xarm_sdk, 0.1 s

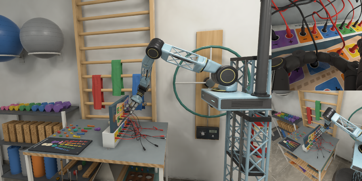R 757 -265 973, 49 37 -79, -1 91 42, 0, tips 0 -12 156, 30 100 175, 0 9 159, -30 103 173. Camera 542 1210 1394, 10 -98 -15, -99 -10 -4
arm.set_servo_cartesian([756.5, -265.5, 972.6, 152.3, 26.5, 167.5])
arm.set_gripper_position(0)
arm.move_thumb(0.0, -12.2, 156.5)
arm.move_index(30.3, 99.7, 174.7)
arm.move_middle(0.0, 9.3, 158.9)
arm.move_ring(-30.3, 102.9, 173.4)

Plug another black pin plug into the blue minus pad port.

arm.set_servo_cartesian([753.3, -264.7, 973.4, 152.3, 26.4, 167.8])
arm.move_thumb(0.0, 4.7, 145.5)
arm.move_index(30.3, 99.5, 174.8)
arm.move_middle(0.0, -19.6, 137.2)
arm.move_ring(-30.3, 108.3, 169.6)
